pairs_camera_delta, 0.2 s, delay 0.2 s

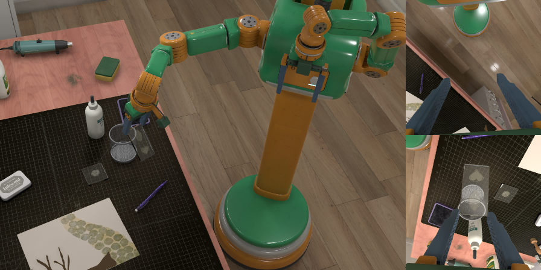R -193 -25 1559, -26 44 86, -76 46 -46, 48. L 239 -107 1406, -6 65 76, 96 25 -14, 80. Camera 1371, 6 -65 -76

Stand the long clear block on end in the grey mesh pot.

R: position x=-35 y=-51 z=+11 rotation rx=+12.7 ry=-9.6 rz=+5.7 grip=-10 | L: position x=+0 y=+0 z=+0 rotation rx=-0.1 ry=-0.1 rz=+0.0
